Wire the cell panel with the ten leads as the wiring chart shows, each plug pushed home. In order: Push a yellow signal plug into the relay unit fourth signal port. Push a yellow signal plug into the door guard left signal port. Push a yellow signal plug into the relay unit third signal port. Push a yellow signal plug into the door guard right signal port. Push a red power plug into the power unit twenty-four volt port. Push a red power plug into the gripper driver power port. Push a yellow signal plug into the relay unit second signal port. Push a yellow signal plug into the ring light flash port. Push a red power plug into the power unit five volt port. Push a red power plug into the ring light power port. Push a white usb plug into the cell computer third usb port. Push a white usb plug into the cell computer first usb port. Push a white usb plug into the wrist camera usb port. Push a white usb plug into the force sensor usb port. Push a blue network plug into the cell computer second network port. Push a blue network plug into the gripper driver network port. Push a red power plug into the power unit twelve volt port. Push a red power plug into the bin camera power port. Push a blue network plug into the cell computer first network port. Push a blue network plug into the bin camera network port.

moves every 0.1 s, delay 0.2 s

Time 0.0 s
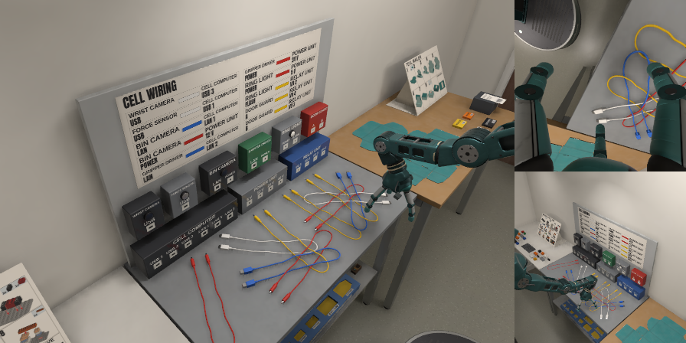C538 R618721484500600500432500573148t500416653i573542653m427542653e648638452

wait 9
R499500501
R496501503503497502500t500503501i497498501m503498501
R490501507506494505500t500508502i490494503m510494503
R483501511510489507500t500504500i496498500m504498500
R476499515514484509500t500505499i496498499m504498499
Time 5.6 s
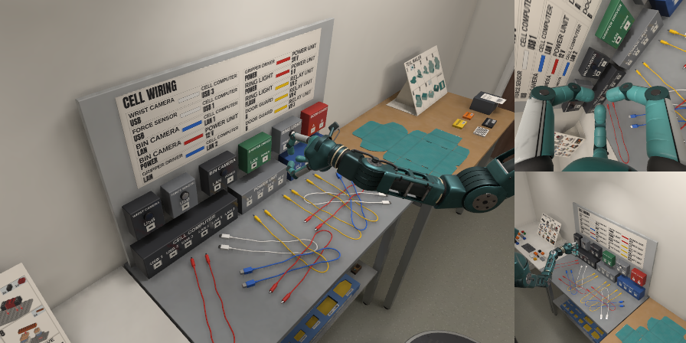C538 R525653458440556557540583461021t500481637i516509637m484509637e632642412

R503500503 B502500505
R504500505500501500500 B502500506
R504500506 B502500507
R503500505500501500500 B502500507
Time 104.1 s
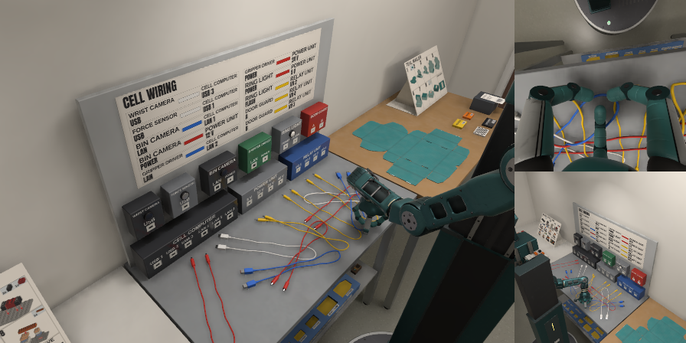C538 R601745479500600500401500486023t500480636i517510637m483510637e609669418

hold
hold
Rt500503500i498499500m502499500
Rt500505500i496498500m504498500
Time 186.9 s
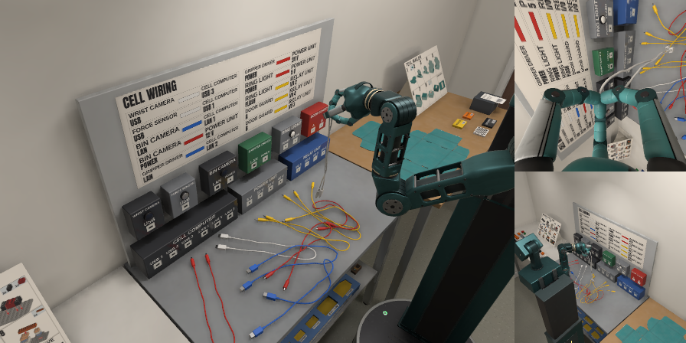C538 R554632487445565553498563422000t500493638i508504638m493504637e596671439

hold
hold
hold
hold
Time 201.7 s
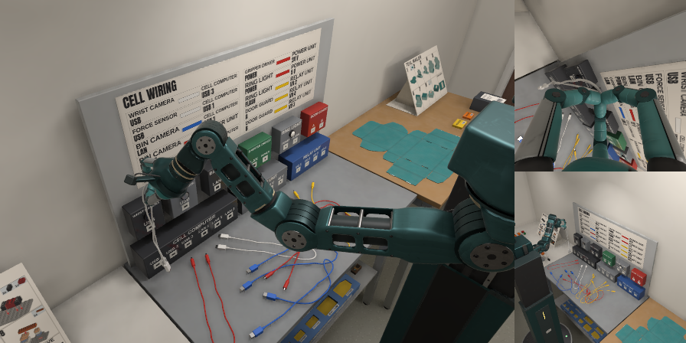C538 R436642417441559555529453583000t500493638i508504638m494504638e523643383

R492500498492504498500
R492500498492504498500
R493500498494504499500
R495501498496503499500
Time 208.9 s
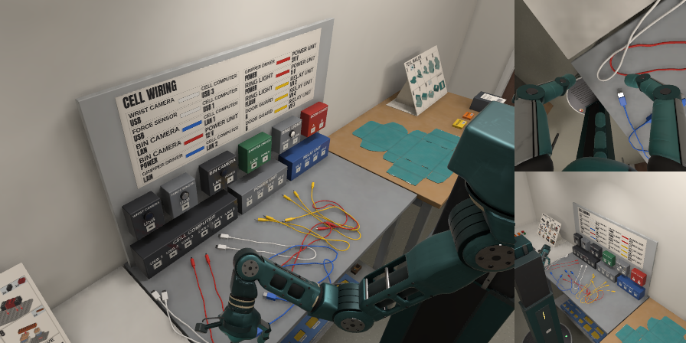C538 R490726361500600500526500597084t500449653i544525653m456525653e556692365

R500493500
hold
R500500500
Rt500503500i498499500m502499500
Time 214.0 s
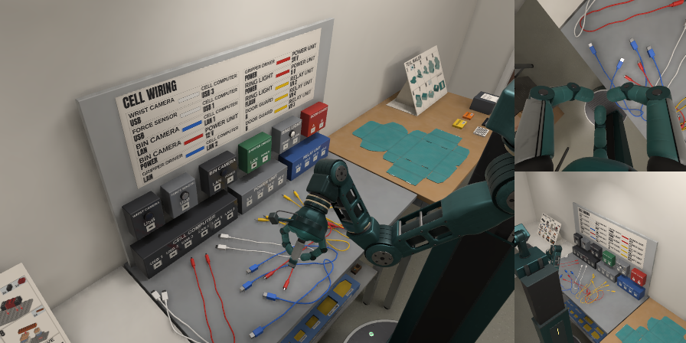C538 R527687399477596486537522590023t500480636i517510636m483510636e587687410

B444500501
B451500501
B459500501
B468500500
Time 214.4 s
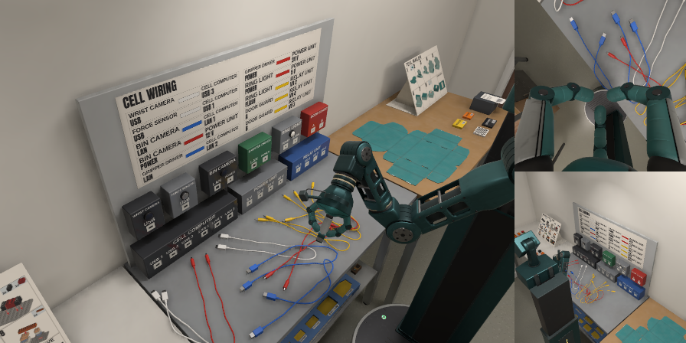C538 R546687418477596485537523590023t500480636i517510636m483510636e605687429

B478500500
B488500500
hold
hold
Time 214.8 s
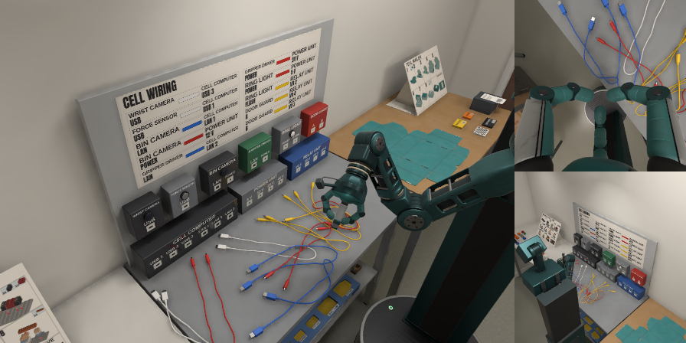C538 R557687429477596485537523590023t500480636i517510636m483510636e616687440

hold
hold
hold
hold
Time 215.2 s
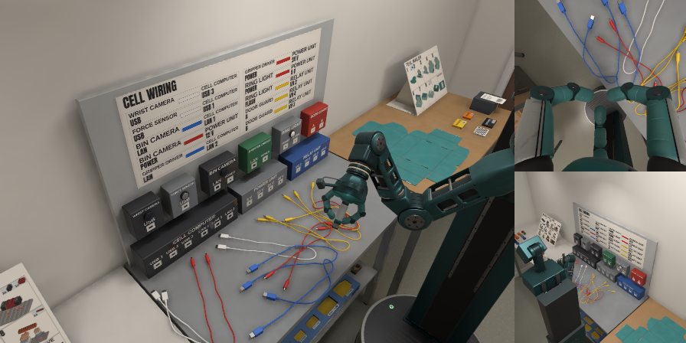C538 R556687429477596486537522590023t500480636i517510636m483510636e616687440

R500503500e500503500
R499509499e500509500
R500516499e500516500
R500521500e501521500
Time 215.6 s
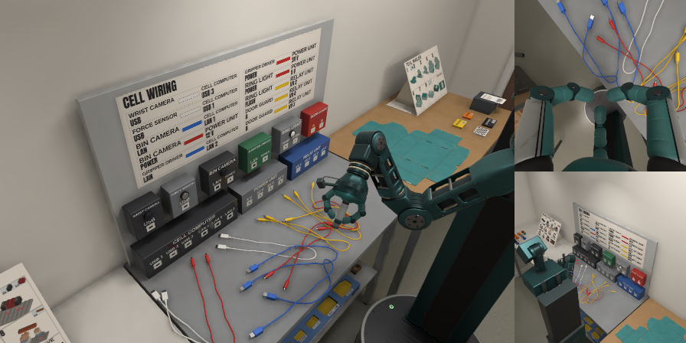C538 R557688429477596486537522590023t500480636i517510636m483510636e616687440

R500526500e503523499
R500525500e503523499
R500521500e501521500
R500519500e500520500
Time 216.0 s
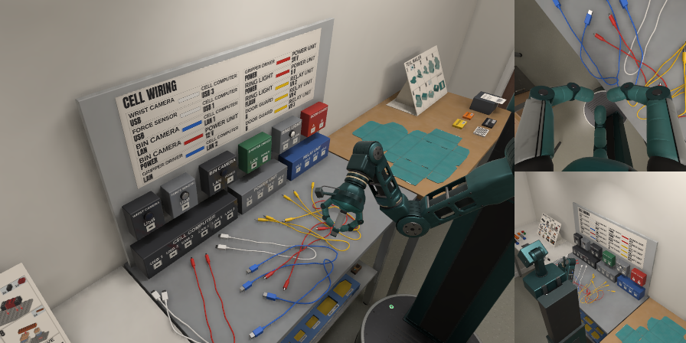C538 R557697429477596486537522590023t500480636i517510636m483510636e617696440

R500519500e500520500
R500520500e500520500
R500519500e500520500
R500519500e499519500
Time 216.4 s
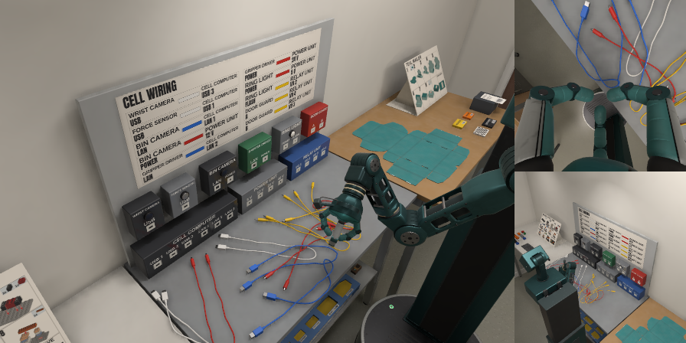C538 R557706429477596486537522590023t500480636i517510636m483510636e617705440

R500519500e499520500
R500520500e500521500
R500520500e500520500
R500517500e498518501
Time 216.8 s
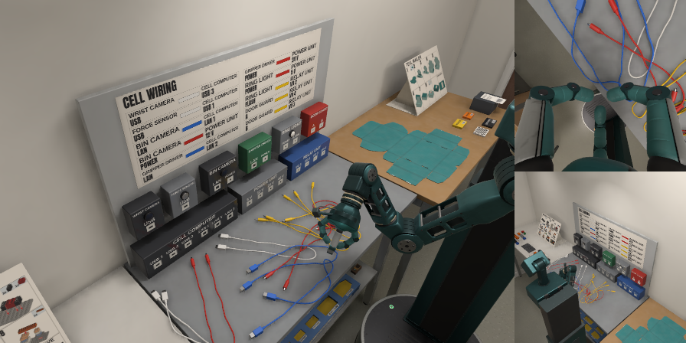C538 R557715429477596486537522590023t500480636i517510636m483510636e617714440

R500511500e496515501
hold
hold
hold
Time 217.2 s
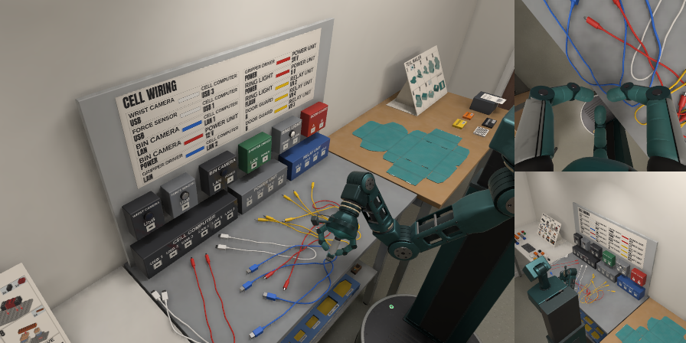C538 R557722429477596486537522590023t500480636i517510636m483510636e616722440

hold
hold
R499498507499502501500
R497495516498504502500
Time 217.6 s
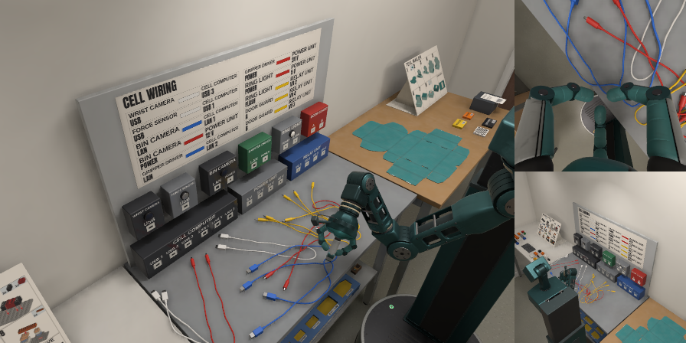C538 R557722429477596486537522590023t500480636i517510636m483510636e616722440

R495491529497506502500
R492490540496509502500
R490491550494513503500
R489495557493516504500
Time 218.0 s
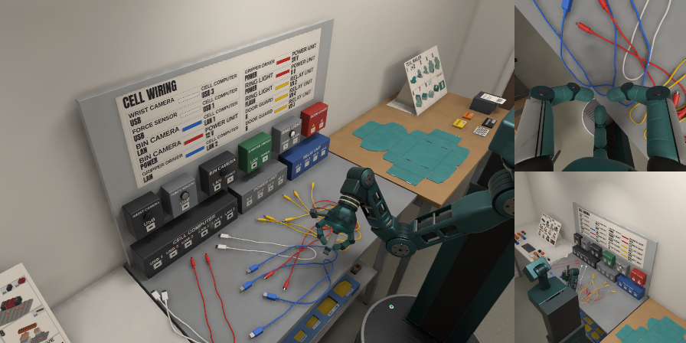C538 R555720436474595484541526588023t500480636i517510636m483510636e616721445

R490498559491518505500
R490500559490520505500
R489503559490520505500t500502499i497498498m503498498
R488507558489518505500t500499500i500500501m501500500
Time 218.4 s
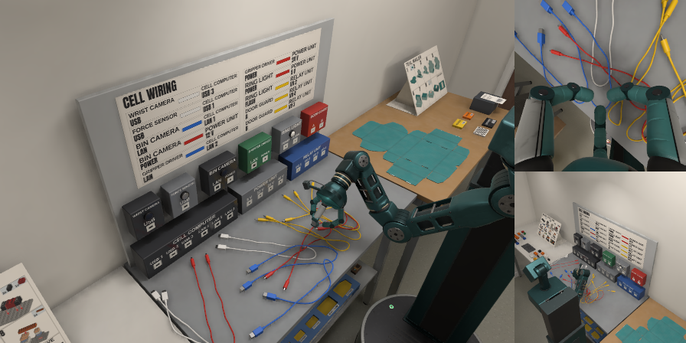C538 R550717459465592480558538572023t500480636i517510636m483510636e619717457

R489519554490516504500t500502499i498499499m502499499
R489530547491514504500t500500501i500500501m499500501
R487536530494510503500
R486537513497506501500
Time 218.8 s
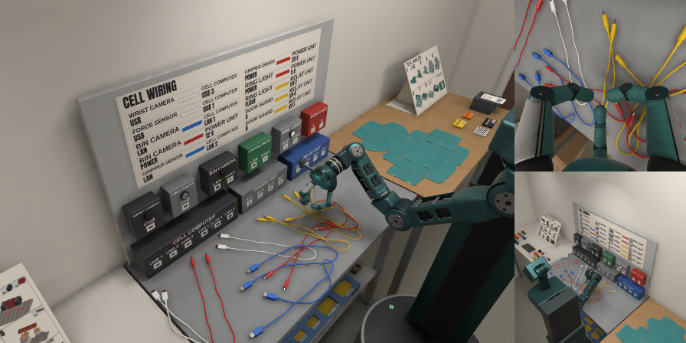C538 R544721484454586476572551547021t500481636i516509636m484509636e623715467

R488529502
R492518498
R496508497
hold
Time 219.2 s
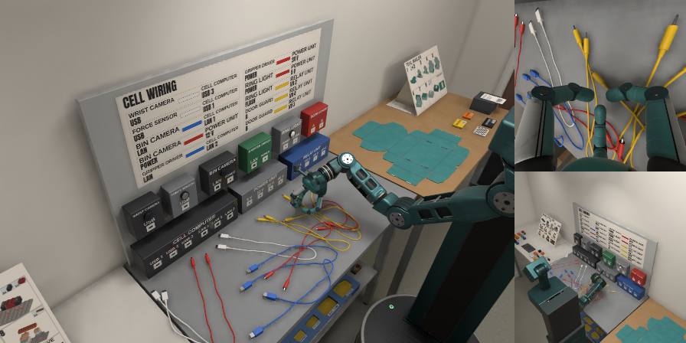C538 R539735493450583475575556536021t500481637i516509636m484509636e625715468

hold
hold
R496503498500498501500
R492507497500496501500
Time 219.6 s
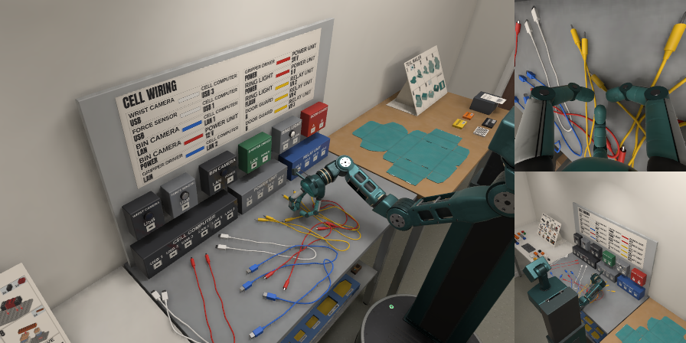C538 R538737492450583475575556536021t500481637i516509636m484509636e624716467

R490510496500496500500
R490512495500496500500
R492513496500497500500
R495512497
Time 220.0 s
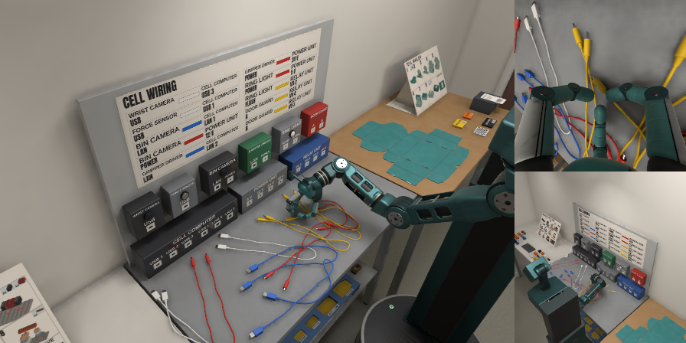C538 R535740491451583473573556539021t500481637i516509636m484509636e622714468

R498510498
R500507500
R501505500
Ri501500500
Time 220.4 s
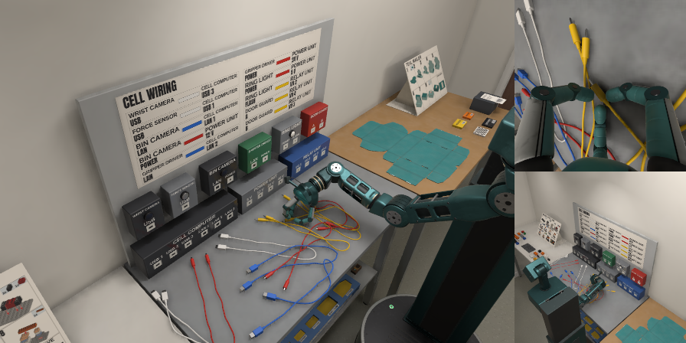C538 R532745489452583472572556541020t500481637i516509636m484509636e621712468

Rt500503499i498499500m502499500
Rt500505500i496498501m504498501
Rt500505500
Rt500504500i496498500m504498500
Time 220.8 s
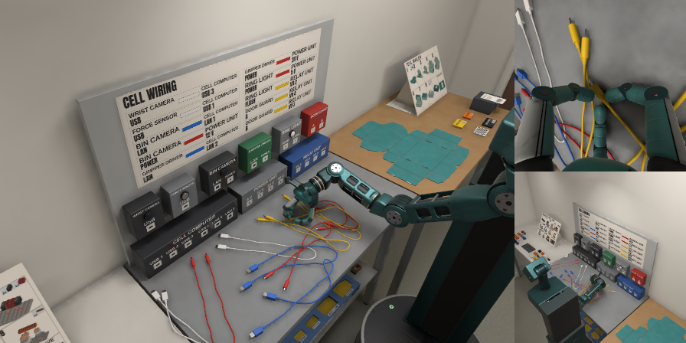C538 R532745489451583472572556542018t500483636i515509636m485509636e621712468

Rt500504500i495497500m504497500
Rt500504500i495497500m504497500
Rt500499500i499500500m501500500
Rt500503497i493496494m506496494
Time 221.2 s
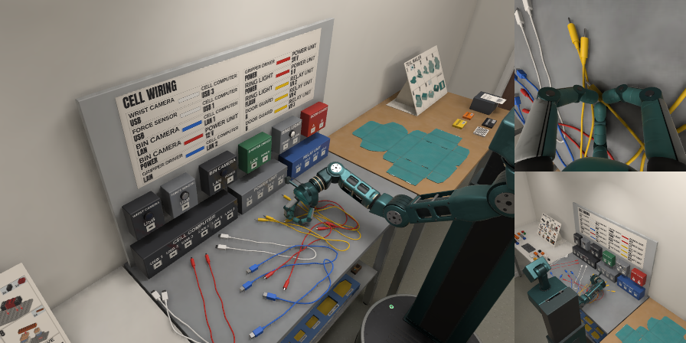C538 R533745490452583472572556542008t500488637i511506637m489507637e621712468

Rt500508494i487493488m512493489
Rt500511492i483490484m516491485
Rt500508495
Rt500507496m515491487
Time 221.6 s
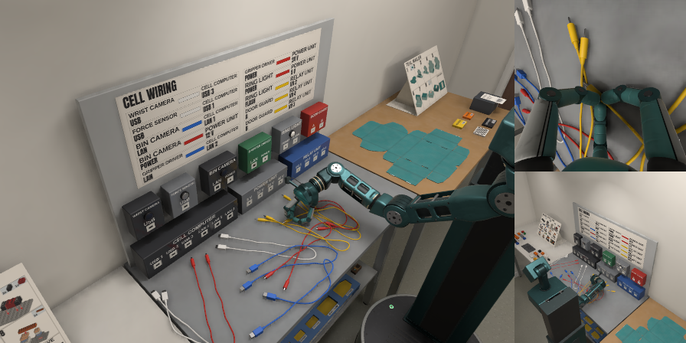C538 R533745490451583472572556542003t500492633i509505636m490506636e621712468

Ri485491487
hold
Ri484491486
R500499499t500507496m516491487
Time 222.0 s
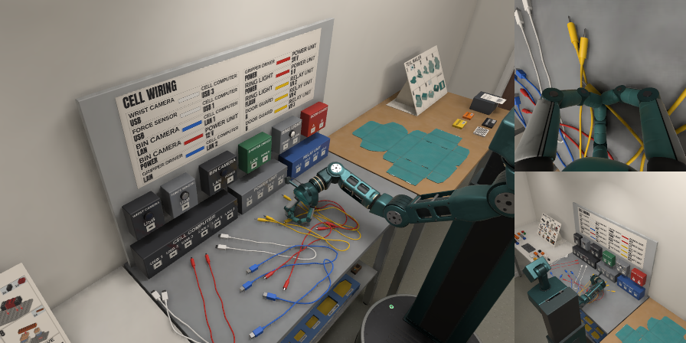C538 R533745490452583472572556542001t500494632i509505636m491505635e621712468

R500494499
R499488500
R500484500t500507496i483490486
R501483500
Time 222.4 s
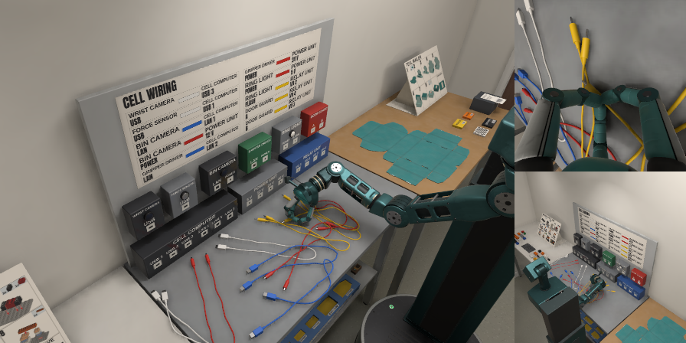C538 R532744489452583472572556541001t500494632i509505636m491505636e621713467

R500483500t500508495i483490485
R500489500m517490485
hold
hold
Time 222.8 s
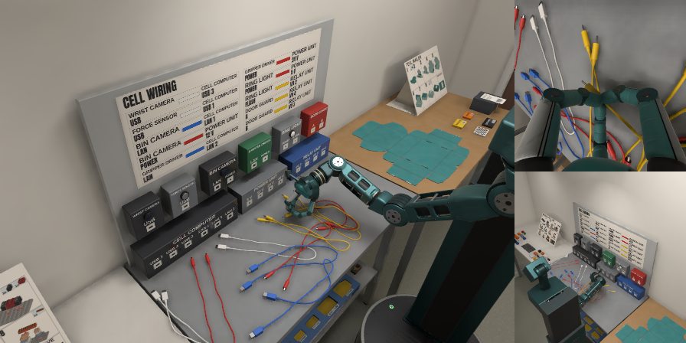C538 R532737489451583472572556541001t500495633i509505637m491505637e620712468

hold
R505495499500501500500
R512488496500502499500
R521478493500505499500
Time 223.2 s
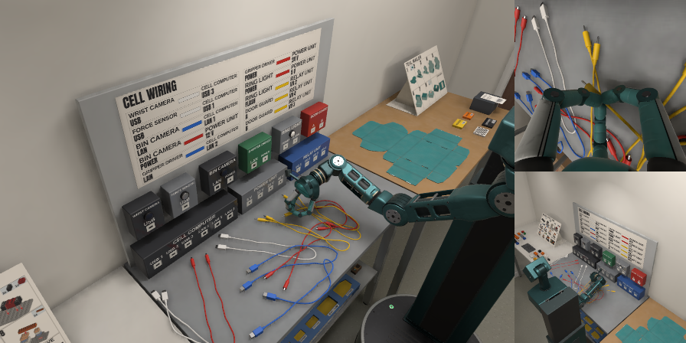C538 R533736489452583472572556541000t500495633i509505637m491505637e620711468

R529470491500508499500
R538466493499511498500
R544466499499513497500
R547473511499515498500
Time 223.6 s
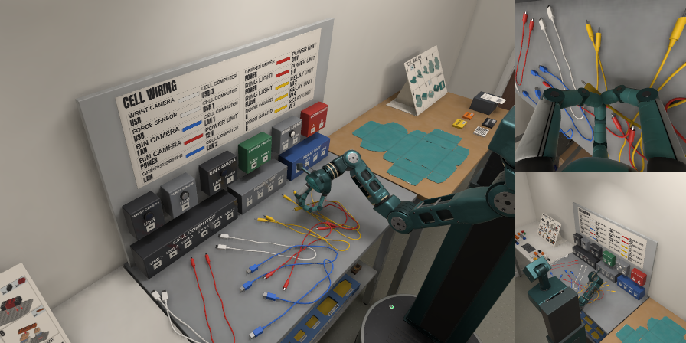C538 R543726487450584477576555534000t500495633i509505637m491505637e625717465

R547481522499516498500i482490484
R546490531499517498500
R544496537499518498500
R542499540499519498500t500509494
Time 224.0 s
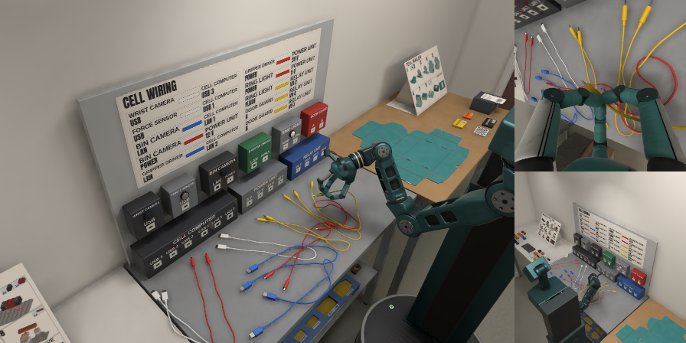C538 R563715494448585488583553515000t500494633i509505637m491505637e634722466

R542500540499519499500
R542500540500519499500
R541500541501520500500
R541500541501520500500
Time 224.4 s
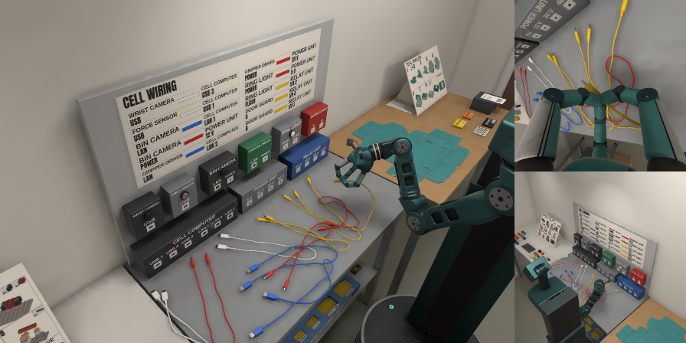C538 R582715512448585502585552490000t500494633i509505637m491505637e644724469

R540501540502519500500
R536504543502518501500
R529509547502517501500
R515516549503516501500
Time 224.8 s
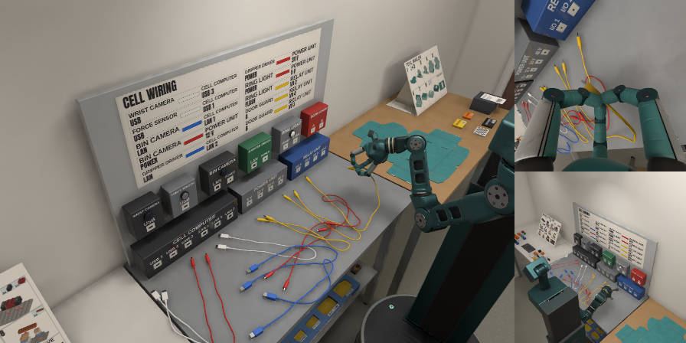C538 R599715531450585518578553467000t500494633i509505637m491505637e652724472

R501523550503515502500
R488528547503514502500
R479530545503513501500
R475529542503511501500
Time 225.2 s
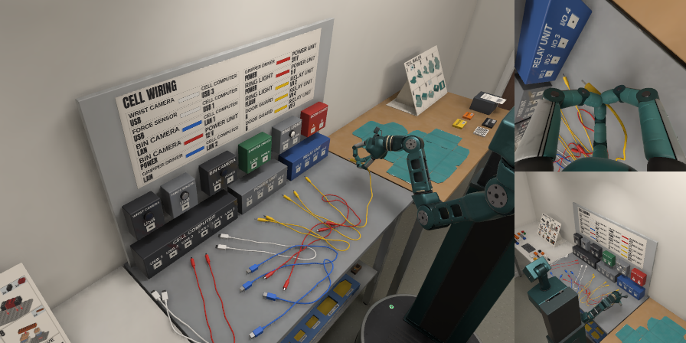C538 R604723553454583531567556451000t500494633i509505637m491505637e655724474

R474527540504509501500
R476520534503506501500
R479512526502504501500
R483506517
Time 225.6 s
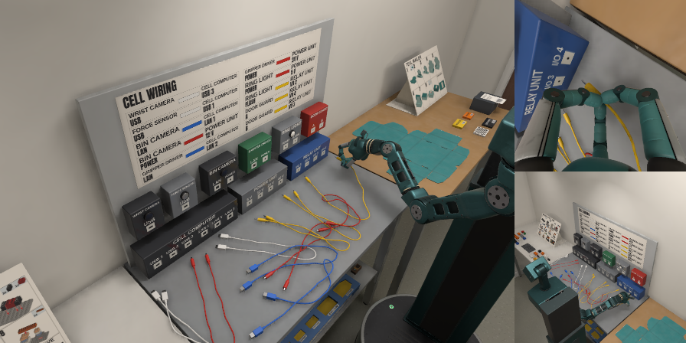C538 R594735571458581540558558443000t500495633i509505637m491505637e649720477

R487503510
R492500504
hold
hold
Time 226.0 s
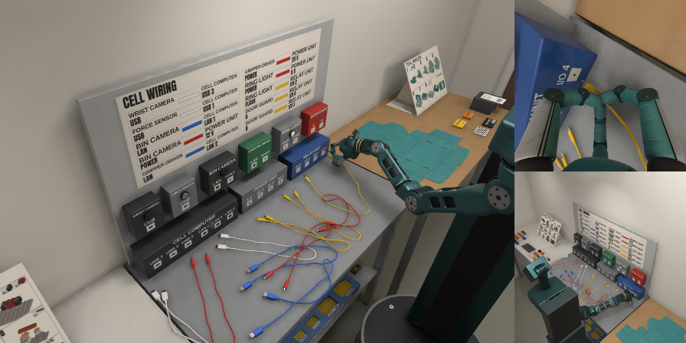C538 R587738578458580542556559442000t500495633i509505637m491505637e645714482

hold
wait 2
R497499503
R495499506
R494499507501499500500
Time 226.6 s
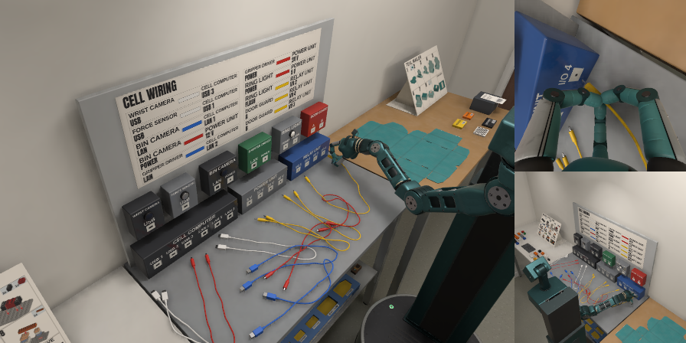C538 R587738578458580543556560443000t500495633i509505637m491505637e644713482

R495499506
R496499504
R497500503
R497500503500500501500
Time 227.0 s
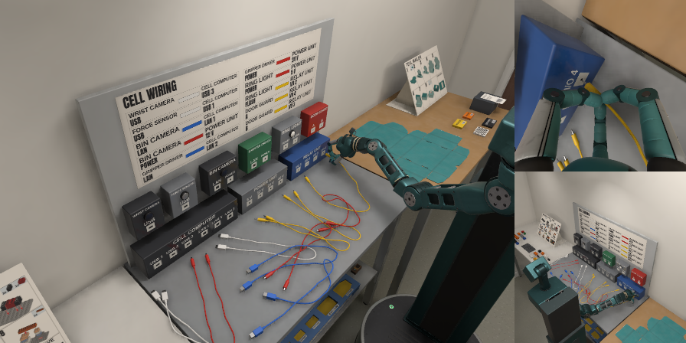C538 R584737581458580543557560444000t500495633i509505637m491505637e643710485

R496499504
R495499505501500501500
R494500506502500501500
R494499506502500502500
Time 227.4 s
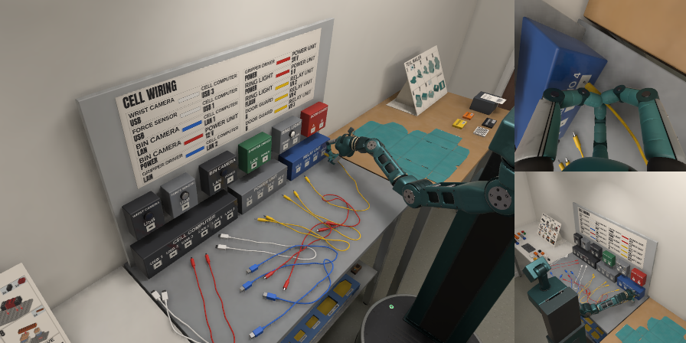C538 R583737582457580543556560444001t500494633i509505637m491505637e642708486

R493499506
hold
hold
R496499503
